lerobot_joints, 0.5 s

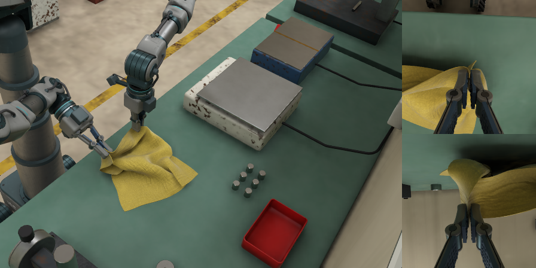R joints 64 13 -128 116 -9 -104 -55, 387 -27 83, 90 3 -44, -3 100 1, 3. L joints 65 36 -94 110 66 -80 -102, 379 112 72, -4 -1 -100, -2 100 -1, 2. Torso joints 509. Base. Camera 946 -525 941, -34 61 -72, 81 58 11
{"right_j1.pos": 64.3, "right_j2.pos": 13.1, "right_j3.pos": -128.4, "right_j4.pos": 115.8, "right_j5.pos": -9.4, "right_j6.pos": -104.1, "right_j7.pos": -55.0, "right_grip.pos": 3, "left_j1.pos": 64.9, "left_j2.pos": 35.7, "left_j3.pos": -93.8, "left_j4.pos": 109.9, "left_j5.pos": 66.2, "left_j6.pos": -80.3, "left_j7.pos": -102.1, "left_grip.pos": 2, "t1.pos": 509.4, "forward.pos": 0.0, "left.pos": 0.0, "turn_left.pos": 0.0}

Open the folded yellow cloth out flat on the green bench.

{"right_j1.pos": 51.8, "right_j2.pos": 15.5, "right_j3.pos": -125.0, "right_j4.pos": 111.2, "right_j5.pos": -22.0, "right_j6.pos": -104.2, "right_j7.pos": -59.9, "right_grip.pos": 0, "left_j1.pos": 59.5, "left_j2.pos": 35.9, "left_j3.pos": -97.9, "left_j4.pos": 111.8, "left_j5.pos": 56.6, "left_j6.pos": -76.5, "left_j7.pos": -97.1, "left_grip.pos": 0, "t1.pos": 508.8, "forward.pos": 0.0, "left.pos": 0.0, "turn_left.pos": 0.0}
